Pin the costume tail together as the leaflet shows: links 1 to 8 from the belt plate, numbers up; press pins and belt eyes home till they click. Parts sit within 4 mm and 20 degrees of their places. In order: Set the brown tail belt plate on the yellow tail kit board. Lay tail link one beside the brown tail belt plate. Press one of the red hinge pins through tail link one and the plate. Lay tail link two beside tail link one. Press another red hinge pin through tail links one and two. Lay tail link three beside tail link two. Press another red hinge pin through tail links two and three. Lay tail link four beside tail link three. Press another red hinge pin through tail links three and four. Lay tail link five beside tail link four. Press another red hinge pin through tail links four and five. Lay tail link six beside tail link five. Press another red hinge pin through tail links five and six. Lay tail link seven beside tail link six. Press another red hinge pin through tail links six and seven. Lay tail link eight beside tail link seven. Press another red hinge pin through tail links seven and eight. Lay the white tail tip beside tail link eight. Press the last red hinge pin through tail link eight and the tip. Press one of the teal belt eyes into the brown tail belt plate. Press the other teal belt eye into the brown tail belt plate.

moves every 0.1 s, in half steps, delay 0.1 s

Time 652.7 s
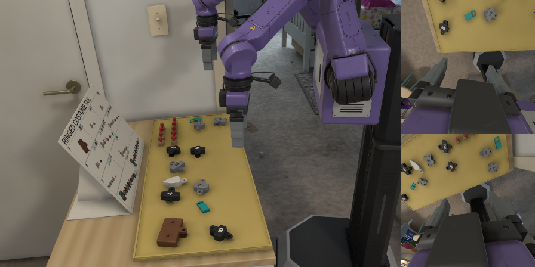C528 R499599558500600500517500598094e572540599 L515617462500600500518500598094e578529507

hold
B500500502
B500500508
B500500517
B500500527
R500500497 B500500536
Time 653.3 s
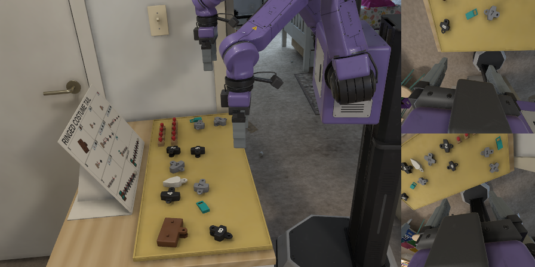C528 R499599556500600500516500599094e571540598 L516616460500600500516500599094e578529507

L502500496 B500500544
R500500497 B500500552
B500500559
B500500566
